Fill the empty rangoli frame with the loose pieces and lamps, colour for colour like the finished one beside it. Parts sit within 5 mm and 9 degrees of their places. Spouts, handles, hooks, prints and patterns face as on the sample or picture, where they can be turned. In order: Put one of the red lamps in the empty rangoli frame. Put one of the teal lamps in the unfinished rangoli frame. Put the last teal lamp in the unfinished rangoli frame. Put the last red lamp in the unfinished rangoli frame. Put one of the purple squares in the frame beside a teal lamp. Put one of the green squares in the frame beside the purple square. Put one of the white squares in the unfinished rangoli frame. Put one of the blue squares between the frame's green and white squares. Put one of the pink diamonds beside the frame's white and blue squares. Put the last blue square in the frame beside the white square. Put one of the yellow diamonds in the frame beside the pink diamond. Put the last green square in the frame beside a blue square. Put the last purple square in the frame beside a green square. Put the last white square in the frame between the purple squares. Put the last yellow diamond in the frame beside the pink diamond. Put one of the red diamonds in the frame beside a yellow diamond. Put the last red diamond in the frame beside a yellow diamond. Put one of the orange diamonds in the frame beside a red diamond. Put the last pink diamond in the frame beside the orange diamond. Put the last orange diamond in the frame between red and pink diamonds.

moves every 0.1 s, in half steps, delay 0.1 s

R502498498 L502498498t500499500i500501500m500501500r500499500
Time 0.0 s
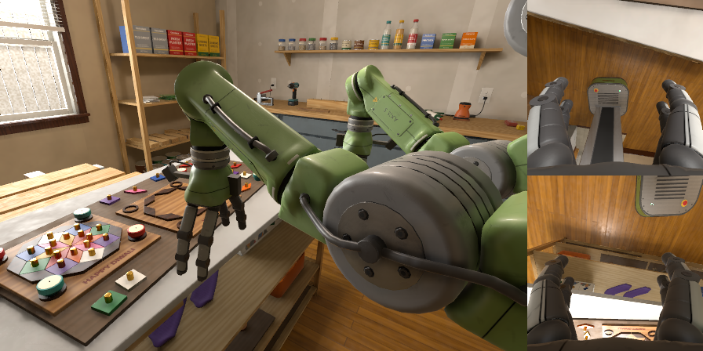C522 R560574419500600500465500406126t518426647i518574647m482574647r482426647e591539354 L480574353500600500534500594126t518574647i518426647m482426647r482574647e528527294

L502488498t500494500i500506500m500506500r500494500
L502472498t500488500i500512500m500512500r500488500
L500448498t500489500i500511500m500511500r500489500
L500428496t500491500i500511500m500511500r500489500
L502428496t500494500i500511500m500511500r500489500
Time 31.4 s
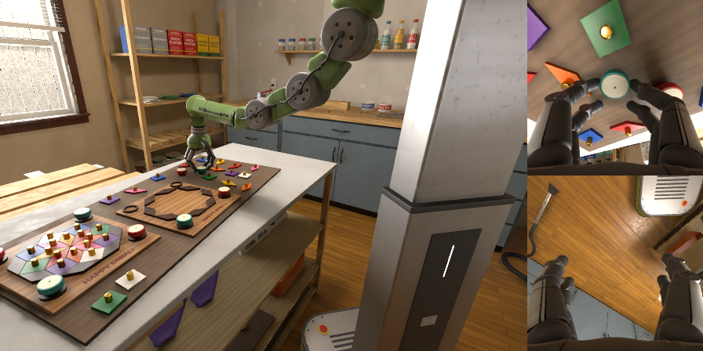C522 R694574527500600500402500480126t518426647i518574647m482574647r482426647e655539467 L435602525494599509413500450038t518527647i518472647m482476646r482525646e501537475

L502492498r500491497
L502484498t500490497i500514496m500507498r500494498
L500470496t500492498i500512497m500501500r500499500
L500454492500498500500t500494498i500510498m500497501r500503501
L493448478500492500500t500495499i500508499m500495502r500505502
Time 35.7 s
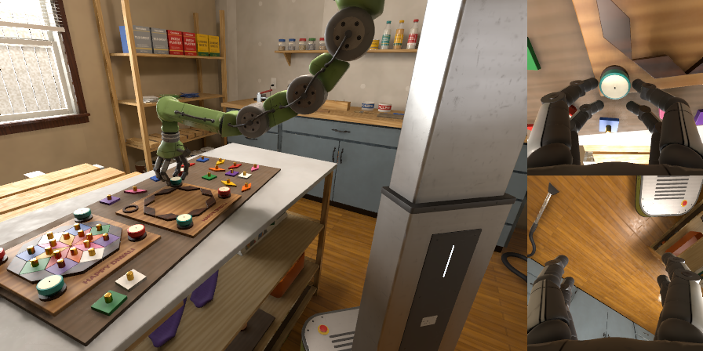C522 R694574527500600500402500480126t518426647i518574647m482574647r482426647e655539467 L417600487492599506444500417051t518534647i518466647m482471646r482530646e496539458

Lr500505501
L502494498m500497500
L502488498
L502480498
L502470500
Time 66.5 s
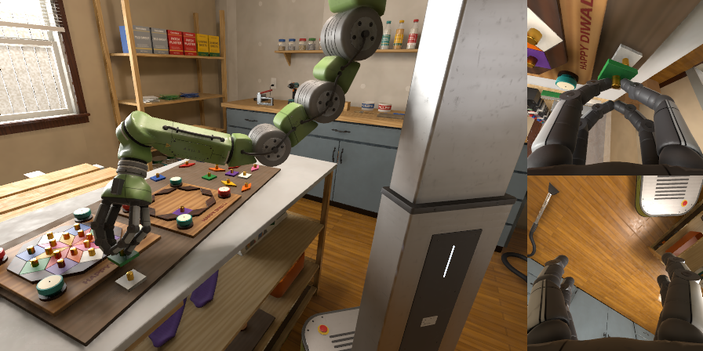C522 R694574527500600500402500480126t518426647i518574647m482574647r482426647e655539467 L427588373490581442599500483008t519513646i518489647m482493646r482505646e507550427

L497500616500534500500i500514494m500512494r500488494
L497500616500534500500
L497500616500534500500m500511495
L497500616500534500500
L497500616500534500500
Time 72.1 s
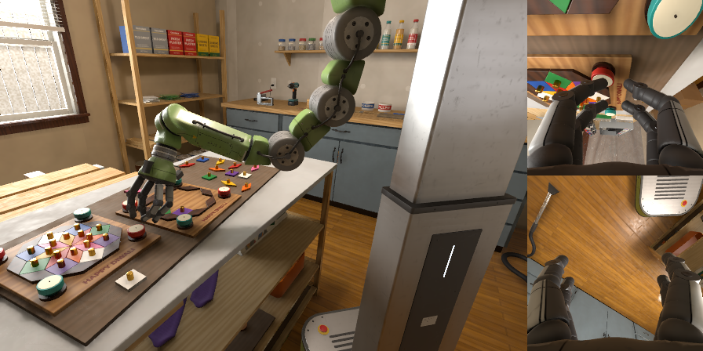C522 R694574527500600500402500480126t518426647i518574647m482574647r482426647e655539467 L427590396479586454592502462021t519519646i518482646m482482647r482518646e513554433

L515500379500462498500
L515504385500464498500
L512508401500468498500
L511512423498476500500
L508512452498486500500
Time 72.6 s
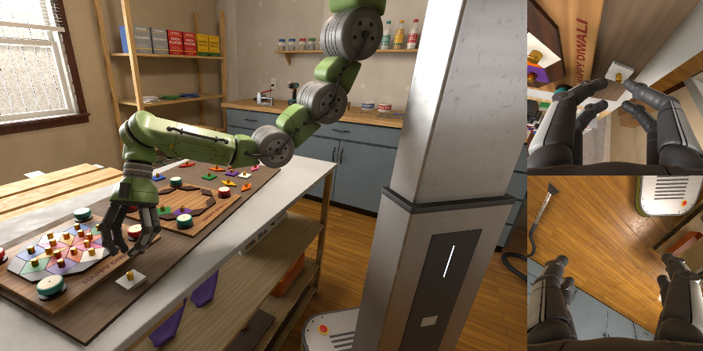C522 R694574527500600500402500480126t518426647i518574647m482574647r482426647e655539467 L431592366497587451600500494021t519519646i518482646m482482647r482518646e505548421

L503508480498494500500
L502504496
hold
hold
hold
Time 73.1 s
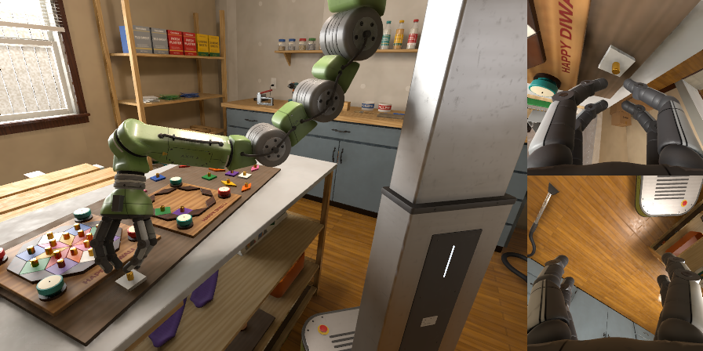C522 R694574527500600500402500480126t518426647i518574647m482574647r482426647e655539467 L432594362499586450600500499021t519519646i518482646m482482647r482518646e504547420

hold
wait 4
L504506502
L504514502500498500500
L502522502
L502526500
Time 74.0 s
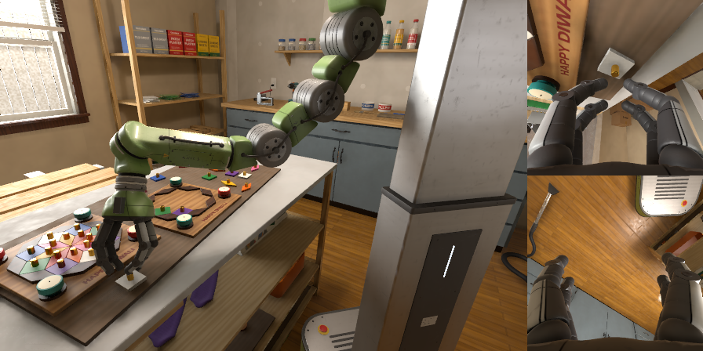C522 R694574527500600500402500480126t518426647i518574647m482574647r482426647e655539467 L432597362500586450600500499021t519519646i518482646m482482647r482518646e504547420

L502522500
L502512500
L502504500
hold
hold
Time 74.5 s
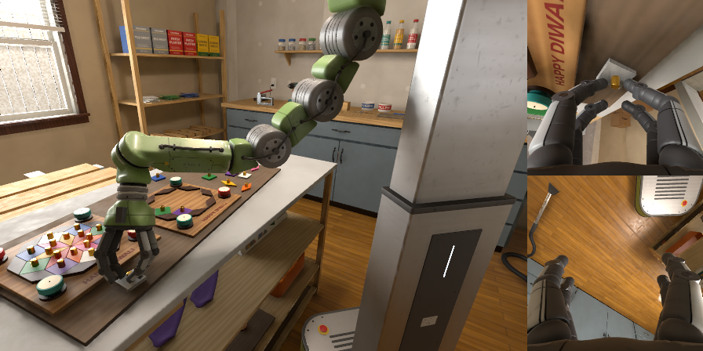C522 R694574527500600500402500480126t518426647i518574647m482574647r482426647e655539467 L432600362500586450600500499021t519519646i518482646m482482647r482518646e504548420

Lt500498500i500502500m500503500r500498500
Lt500496500i500504500m500505500r500496500
Li500504500m500505500
Lt500496500i500504500m500505500r500496500
Lt500496500i500504500m500505500r500496500
Li500505500m500505500r500496500
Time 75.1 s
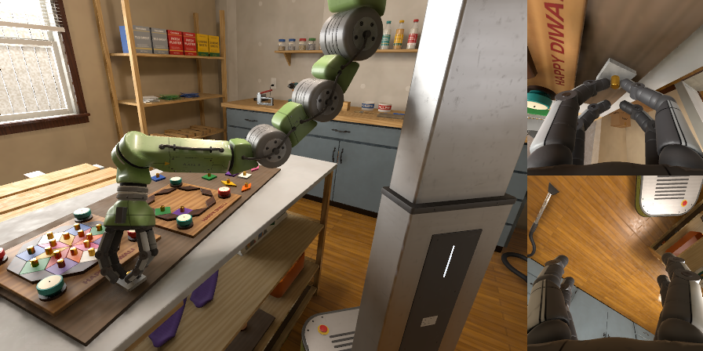C522 R694574527500600500402500480126t518426647i518574647m482574647r482426647e655539467 L432600362500586450600500499012t519514646i518486646m482488647r482514646e504548420

Lt500501500i500499500m500505500r500496500
Li500499500m500505500r500496500
Lt500501500m500505500r500496500
Lr500495500
Lr500495500
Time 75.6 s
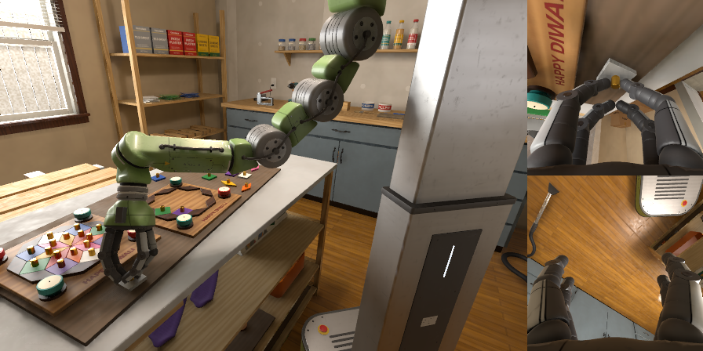C522 R694574527500600500402500480126t518426647i518574647m482574647r482426647e655539467 L432600362500586450600500499012t519515646i518486647m482494648r482508647e504548420

Lt500497499i500506498m500506497r500496498
Lt500493498i500511496m500511495r500491495
Lt500490496i500515494m500516492r500487493
L502496500
L502488500m500514493
L502478502
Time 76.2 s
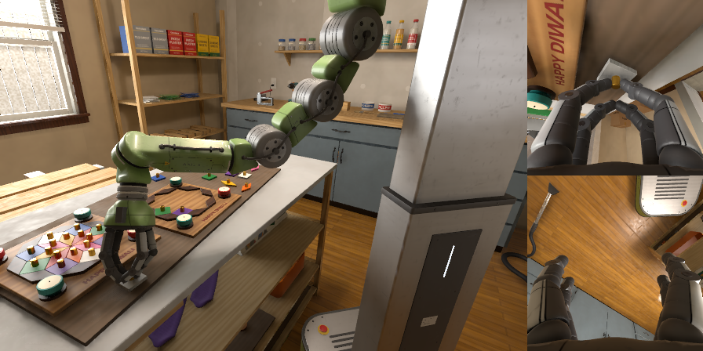C522 R694574527500600500402500480126t518426647i518574647m482574647r482426647e655539467 L432599362500586450600500499008t519513646i518489646m482496647r482507646e504548420

L502462506
L501450514502504500500
L496452536502508500500
L491462558500512500500
L488480585500516500500
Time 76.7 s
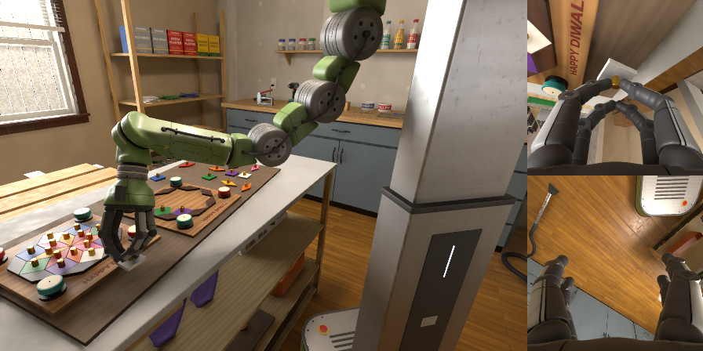C522 R694574527500600500402500480126t518426647i518574647m482574647r482426647e655539467 L430588372496587450600500492008t519513646i518489646m482496647r482507646e505548423

L485492603500520500500
L483498611500522500500
L481498613500524500500
L481498611500524500500
L483500611500522500500
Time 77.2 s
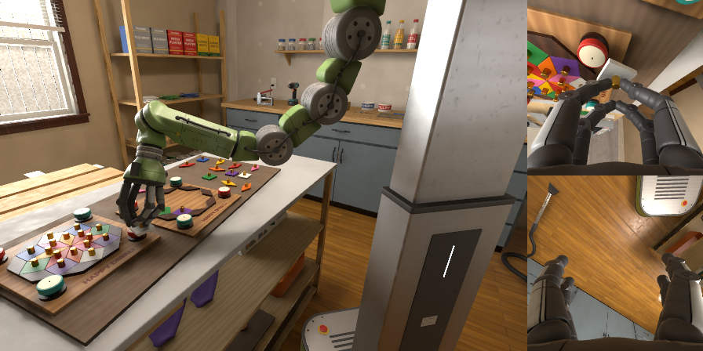C522 R694574527500600500402500480126t518426647i518574647m482574647r482426647e655539467 L425588399486586452596500473008t519513646i518489646m482496647r482507646e508551435

L483498611500522500500
L483498611502524500500
L483498611502524500500
L483500611502524500500
L483500611500522500500
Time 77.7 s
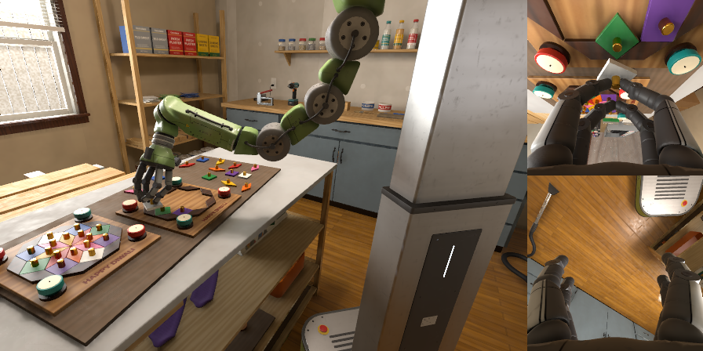C522 R694574527500600500402500480126t518426647i518574647m482574647r482426647e655539467 L420588429477587456588500453008t519513646i518489646m482496647r482507646e509551446

L483498609500522500500
L484504599502522500500
L486510587502518502500
L491520560502514502500
L496524534502508500500
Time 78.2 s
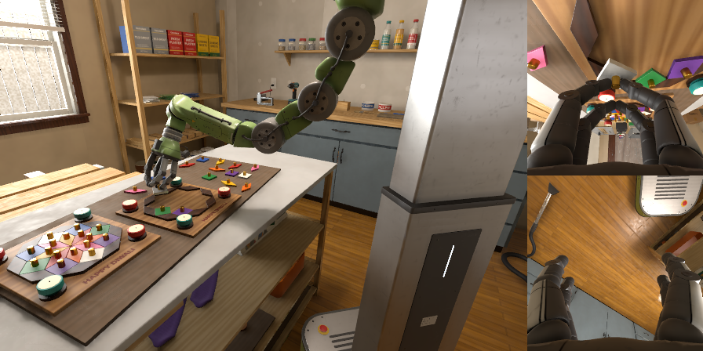C522 R694574528500600500402500480126t518426647i518574647m482574647r482426647e655539467 L415592455469586460579500438008t519513646i518489646m482496647r482507646e506549455

L501522514502504500500
L502514502
hold
L502500498
hold
